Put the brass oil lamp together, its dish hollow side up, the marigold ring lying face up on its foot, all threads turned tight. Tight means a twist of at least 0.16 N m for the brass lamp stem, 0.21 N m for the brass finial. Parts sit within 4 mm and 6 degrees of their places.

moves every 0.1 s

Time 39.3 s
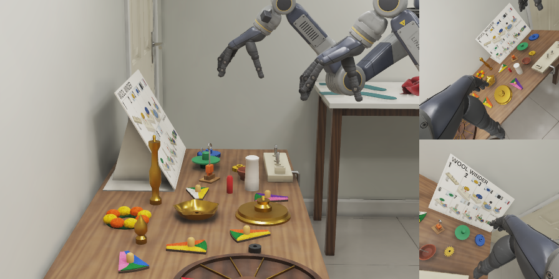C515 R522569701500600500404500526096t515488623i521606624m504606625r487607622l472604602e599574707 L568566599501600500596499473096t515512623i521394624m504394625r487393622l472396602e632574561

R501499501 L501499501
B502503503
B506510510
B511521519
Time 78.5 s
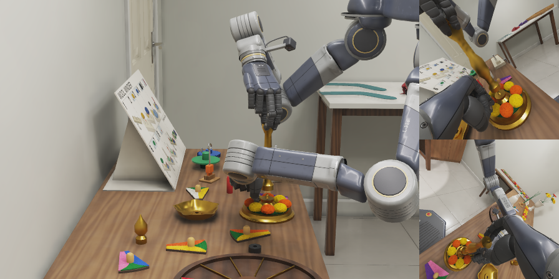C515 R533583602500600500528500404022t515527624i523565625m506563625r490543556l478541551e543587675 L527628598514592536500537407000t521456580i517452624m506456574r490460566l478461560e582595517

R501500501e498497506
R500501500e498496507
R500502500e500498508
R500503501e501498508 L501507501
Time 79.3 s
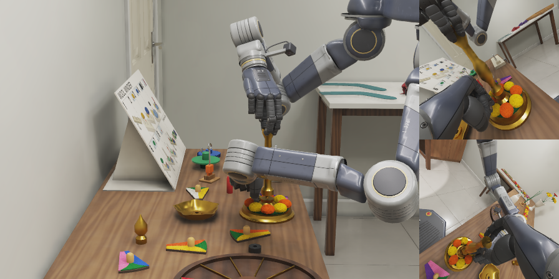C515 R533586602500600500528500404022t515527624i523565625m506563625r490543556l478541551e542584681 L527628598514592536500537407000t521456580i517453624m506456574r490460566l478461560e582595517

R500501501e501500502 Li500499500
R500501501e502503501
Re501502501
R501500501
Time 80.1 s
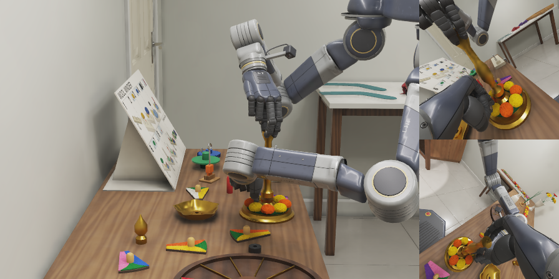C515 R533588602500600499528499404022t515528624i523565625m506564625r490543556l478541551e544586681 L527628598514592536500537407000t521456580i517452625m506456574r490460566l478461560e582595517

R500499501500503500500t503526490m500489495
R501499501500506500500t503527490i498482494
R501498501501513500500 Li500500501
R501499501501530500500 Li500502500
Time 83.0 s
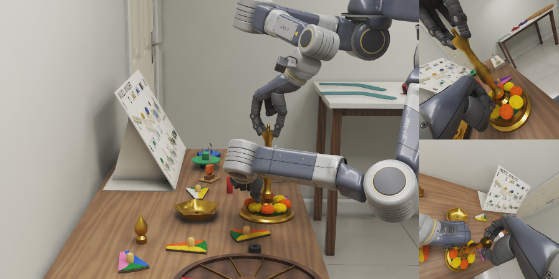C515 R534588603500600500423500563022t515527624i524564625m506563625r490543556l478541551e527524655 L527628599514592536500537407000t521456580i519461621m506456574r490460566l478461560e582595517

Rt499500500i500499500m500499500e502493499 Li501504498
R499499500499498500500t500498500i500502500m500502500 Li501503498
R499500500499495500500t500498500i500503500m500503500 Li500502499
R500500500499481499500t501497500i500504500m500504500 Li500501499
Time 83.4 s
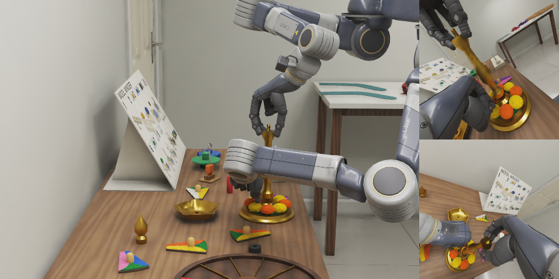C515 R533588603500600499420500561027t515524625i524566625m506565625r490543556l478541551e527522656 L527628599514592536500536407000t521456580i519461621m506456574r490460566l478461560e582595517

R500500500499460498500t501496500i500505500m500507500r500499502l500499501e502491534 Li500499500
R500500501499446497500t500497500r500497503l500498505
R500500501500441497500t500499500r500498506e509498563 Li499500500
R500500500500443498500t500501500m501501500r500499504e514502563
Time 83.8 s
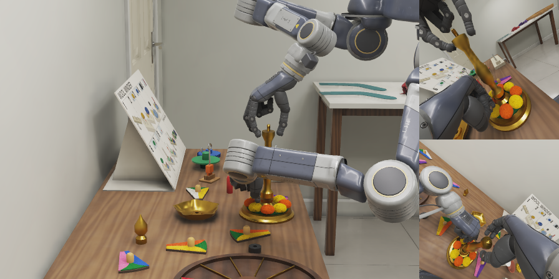C515 R533588603505600501400505492036t515521625i524571626m506571625r490540559l478539554e529520676 L527628599514592536500536407000t521456580i519460621m506456574r490460566l478461560e582595517

R500500500500448498500r500500503
R500500499500452498500r500500502l501500502e517513549
R500500499501455498500r500500502
R500500499501457499500r500500502 Li499499500
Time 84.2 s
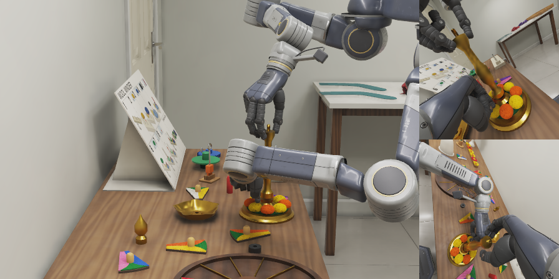C515 R533588603505600506432508427035t515522625i524571626m507571625r490540563l479539557e536524696 L527628599514592536500536407000t521456580i519460621m506456574r490460566l478461560e582595517

R500500499501458499500r500500502l500500502
R500500500501458499500r500500502
R500500500502458499500r500500502l500500502
R501500499502455500500e491542490
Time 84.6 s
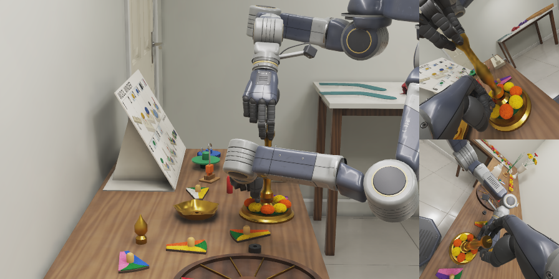C515 R533588603501599511488511401035t515522625i524571626m507571625r490540565l478539559e537534701 L527628599514592536500536407000t521456580i519460621m506456574r490460566l478461560e582595517

R502500499502449501500
R502501500503444501500
R501501500503442502500 Li499500500
R502501500502441502500e485500462 Li500501500
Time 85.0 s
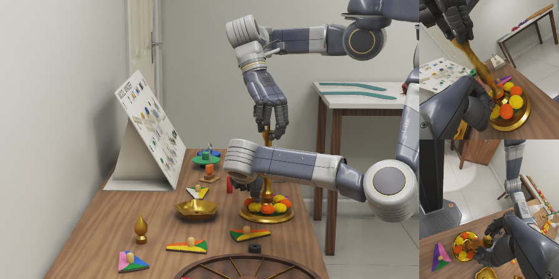C515 R533588603491599511563514424035t515522625i524571626m507571625r490540566l478539560e531547689 L527628599514592536500536407000t521456580i519460621m506456574r490460566l478461560e582595517

R502500501501440503500e487490462
R501500502501440504500e489488462 Le501503501
R501501502501441503500e491484464
R500500501500441503500e495466468
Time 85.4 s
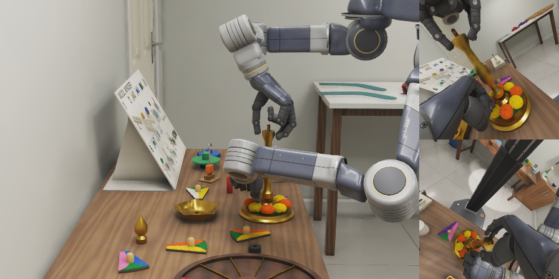C515 R534589603481598499598519502035t515522625i524571626m507571625r490540566l478539560e526542673 L527628599514592536500536407000t521456580i519460621m506456574r490460566l478461560e582595517

R499499501499441503500e500452474
R499500502499444503500e504454478
R500500502498450502500e505470485
R499500502498459501500 L500508499
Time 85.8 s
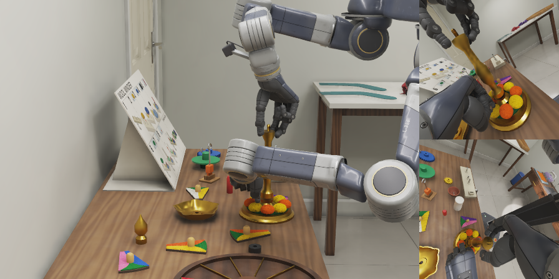C515 R534588603485597482564523574035t515522625i524571626m507571625r490540566l478539560e527524664 L527628599514592536500536407000t521456580i519460621m506456574r490460566l478461560e582595517

R499501502499473501500 Li499500500
R500501501500485501500 L500507500
R500500500500494500500
L500508499
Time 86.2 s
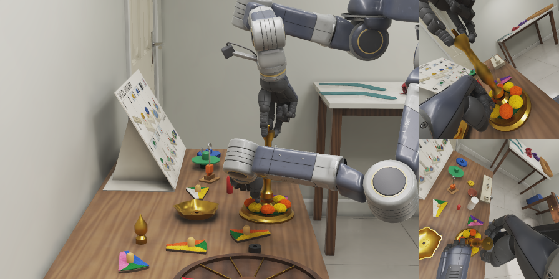C515 R533588603490597478541524588035t515522625i524571626m507571625r490540566l478539560e527524662 L527628599514592536500536407000t521456580i519460621m506456574r490460566l478461560e582595517

Li500499500
hold
Rt500506500i500494500m500495500 L500508500
hold
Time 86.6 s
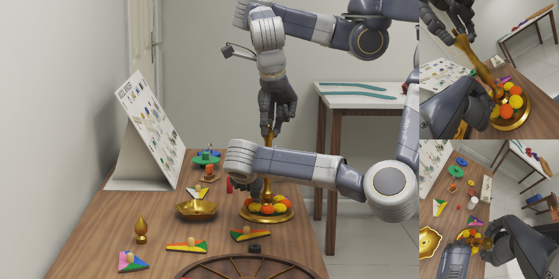C515 R533588603490597478541524588030t515524625i524568626m507569625r490540566l478539560e527524663 L527628599514592536500536407000t521456580i519460621m506456574r490460566l478461560e582595517

R500500501500501500500t500506500i500494500m500495500e501496499
Rt500500499i500495500m500498500 Li499500500
R501500501500502500500t501512497i499495498m500496498r500500499l501500499 Li500501500
R501500500500503500500t502525492i498490496m499490496r500500497l501500497
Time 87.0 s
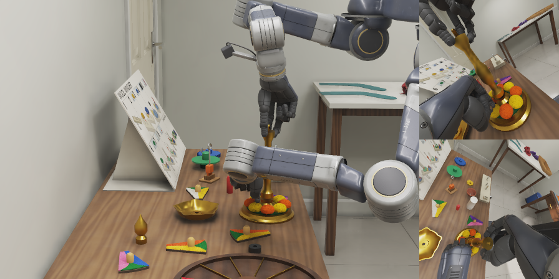C515 R533588603489597478543524587026t515525624i524565625m507566625r490540565l479539559e527523663 L527628599514592536500536407000t521456580i519460621m506456574r490460566l478461560e582595517

R500500500500505500500t503532488i497487495m499487494 Li500502500
R501500501500510500500t502525492i498490497m499490496r500500497
R502499501500520500500t503525492i498489497m500489496r500500497l501500498
R502499500499537500500t503528490i498487496m500488495l501500498e500501510 Li501503498
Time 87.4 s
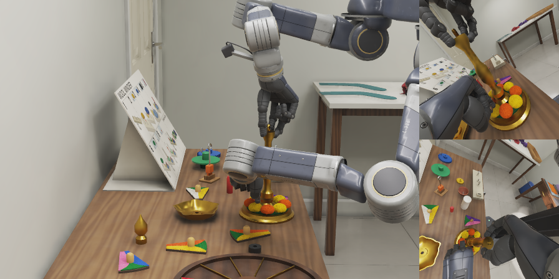C515 R533589603484597482563524574024t515527624i524565625m506566625r490540562l479539556e527524663 L527628598514592536500536407000t521457580i519460622m506456574r490460566l478461560e582595517

R502500499499551500500t503531488i498485495m500486495r500500497l500500498e501499515
R502500499500556500500r500500497l500500498 Li500503498
R501499498500557500500l500500498e504497525 L502509500i499499500
R501500498499557500500t503526491i498488496m499487495r500501497l500501498 Li499497501
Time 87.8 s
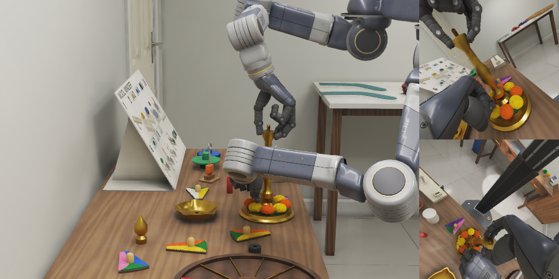C515 R534589603476597500597524502023t515528624i524565625m506567625r491540559l479539553e528523671 L527628599514592536500536407000t521456580i519462620m506456574r490460566l478461560e582595517

R500500498500557500500t503522493i498490497m499489496l500501498e508491528 Li499499501
R499499498500557500500 L501508499
R498500498500556500500t503521493m500490496r499501499l500501499e513481525
R498500499499554500500t503523492i498488496m500489495e513484523 Li500501500
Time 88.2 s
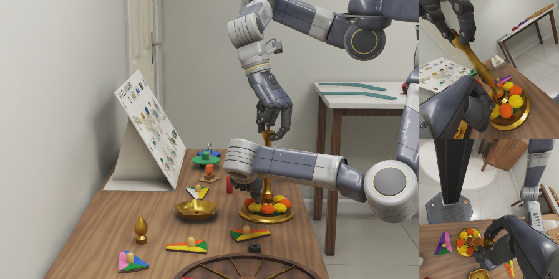C515 R534589603484597518566524429023t516528624i524565625m506567625r490541557l479541552e532518683 L527628598514592536500536407000t521456580i519461621m506456574r490460566l478461560e582595517

R498500499500552501500t502525491i498487496m500487495r499501499l500501499e509496521 Li499500500
R497500500500550501500t503528489i497485495m500486494r500502499e506505520 Li499499500
R497500500500549500500t502521493i498489496m500489496e504508516 Li499497500
R497500501500548500500t502523492i497488496m500488496e502508511 Li498497501
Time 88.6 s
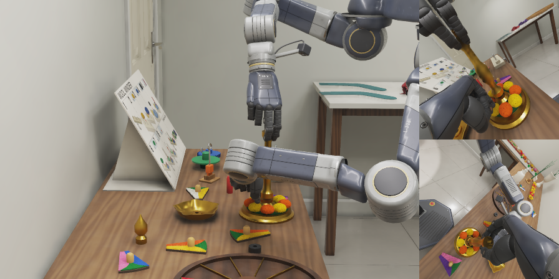C515 R534589602501597524499524403023t516528624i524565625m506567625r490543556l478541551e535518691 L527628598514592536500536407000t521458581i518458622m506456574r490460566l478461560e582595517

R497499501500548500500t502527490i497486495m499487495e501503505 L501508502i498496501
R497500501500548500500t503531488i497483495m499484494e499500499 Li498496501
R497500502500549500500e497501493 L501509502i498495501
R497500503501550500500e491513488 Li497495501
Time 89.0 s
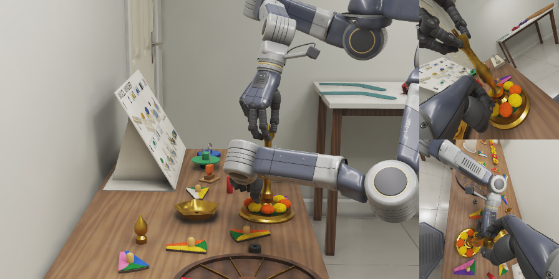C515 R534589602517597517435524428023t516528624i524565625m505566625r490543556l478541551e535519691 L527628598514592536500536407000t521457581i518458622m506456574r490460566l478461560e582595517

R497500503501552500500t502531488m500486494 Li497494502
R498500503501555500500t502528490i497485495m500487495 Li497493502
R499500504501556500500
R499500504500557500500t501524492i498488496m500489496 L501508502i497493502
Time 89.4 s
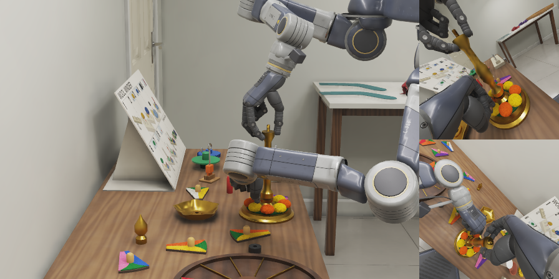C515 R533589602524597500403524499023t516528624i524565625m505566625r490543556l478541551e531519681 L527628598514592536500536407000t521457581i518457623m506456574r490460566l478461560e582595517

R500500505500557500500t500518495i498491497m501493497e495492467 Li497492502
R501500505500557500500t500517495i498492497e496495469 Li496491502
R501500504501550500500e498494474 Li496490503
R502500503500540499500t501520494i499491497m500492497e500494481
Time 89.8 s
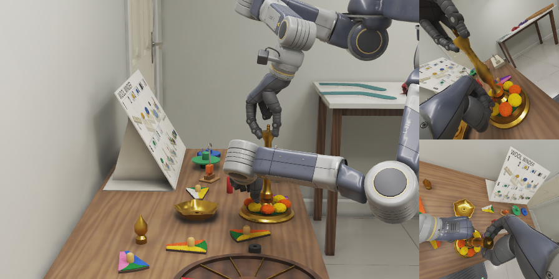C515 R533589602517597483431524568024t515527624i524565625m507567625r490543556l478541551e529517668 L527628598514592536500536407000t521457581i518456623m506456574r490460566l478461560e582595517

R501499503500527500500t502523493i499489497m499490496 Li496490503
R501499503500515500500t502525491i498487496m499488495 Li496489503
R501500502500507500500t503527490i497486496m499487495 Li495487503
Rt503530488i497485495m500485494 Li495486503
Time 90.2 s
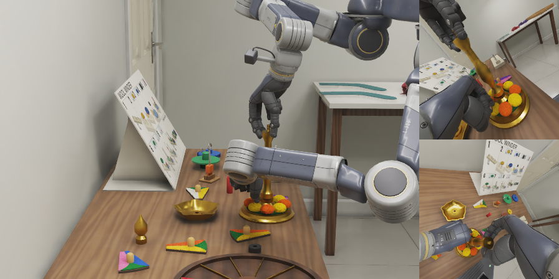C515 R533589602513597480447524581023t515528624i524565625m506567624r490543556l478541551e529516664 L527628598514592536500536407000t521456580i517454624m506456574r490460566l478461560e582595517

Rt503532488i497484495 Li495487503
Li495487503
Rt502526491i498487496m499488495 Li495487503
Rt501510498i499495499m499495499
R501499502499498499500t500499500i500501500m500501500
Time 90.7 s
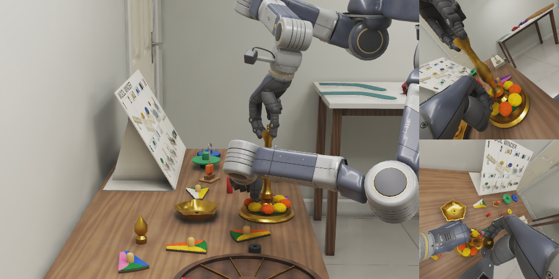C515 R533589602513597480447524581023t515528624i524565625m506567625r490543556l478541551e529516664 L527628598514592536500536407000t521456580i517449625m506456574r490460566l478461560e582595517

R501499502499495499500t500498500i500502500m501502500
R500500502500490500500t500497500i500503500m501503500 Li496492501
R499500501500473500500t500497500i500503500m500504500 Li496493501
R499500499499454500500m500502500e503498520
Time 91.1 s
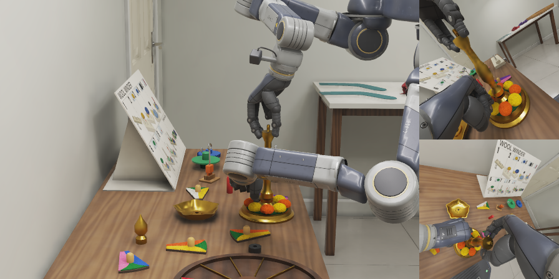C515 R533589603517597483431524568030t515524625i524568626m507570625r490543556l478541551e529516667 L527628598514592536500537407000t521456580i517449625m506456574r490460566l478461560e582595517

R499500499499444500500m499500500
R499499499500442501500t500499500i500502500m500499500r500499502l501498502e505501531 Li497493501
R500500499500441500500r500498506l500498505 Li497494501
R501500499500442500500i499501500m500501500r500498504l500499504e506512535
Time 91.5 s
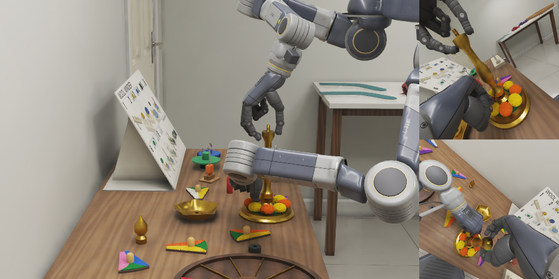C515 R533589602525597502403525492033t515523624i524571626m506570625r490542558l479540553e531517680 L527628598514592536500537407000t521456580i517450625m506456574r490460566l478461560e582595517

R502500500500444500500r500497504l500501504 L502508503
R502499500500446501500r500499505l501500504e505518528
R502500500499447500500l501499504 L502508502
R502500500499448500500e502524514 Li497494501
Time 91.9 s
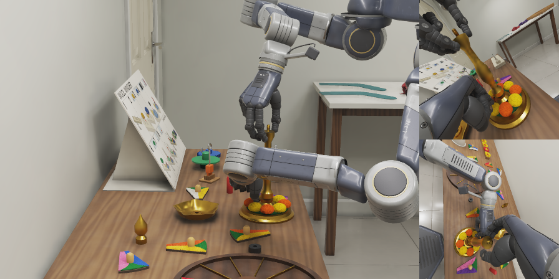C515 R533589603515597519441525423034t515523624i523571626m506571625r490540564l479540558e533525691 L527628598514592536500537407000t521456580i517450625m506456574r490460566l478461560e582595517

R501500500500449500500r500500502
R502500500500448501500r500500501e497522501
R503500500500446500500
R503500501500444500500
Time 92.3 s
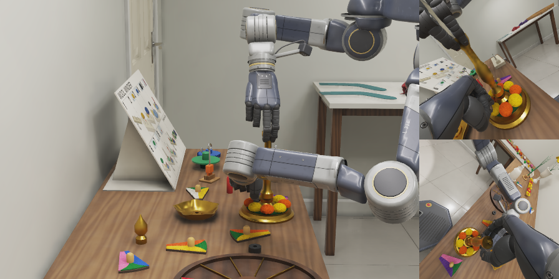C515 R533589602497597524512524404034t515523624i523571626m506571625r490540566l479539559e532535692 L527628598514592536500537407000t521456580i517451625m506456574r490460566l478461560e582596517

R502500502500442500500e490520480
R502500502500442501500e490510475 Li497495501
R502500502500442501500
R501500503500441500500e491503470
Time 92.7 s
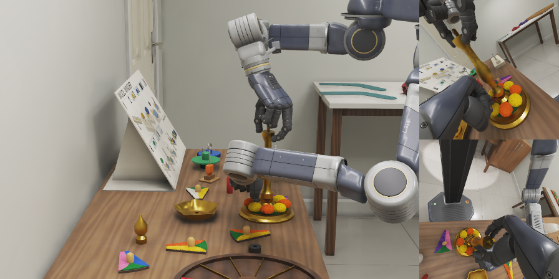C515 R534589603479597513581525447034t515522624i523571626m506571625r490540566l479539559e528542682 L527628598514592536500537407000t521456580i517451625m506456574r490460566l478461560e582596517

R501500503500441500500
R500500503500442500500e495487473 Li497496501
R500500503500442500500e497470475 Le500499502
R499500503500442501500e500461476 Li498497501
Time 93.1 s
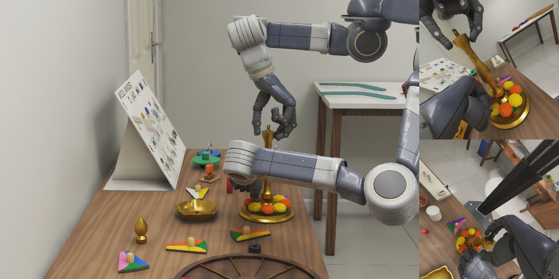C515 R534589603477597493592524530034t515522624i523571626m506571625r490540566l479539559e526536670 L527628598514592536500537407000t521456580i517450625m506456574r490460566l478461560e582596517

R499500502500445500500e503460479 Li498498500
R499500502500453500500e503475484 Li498499500
R499500502500463500500
R500500502500476500500e501497494 Li499503499
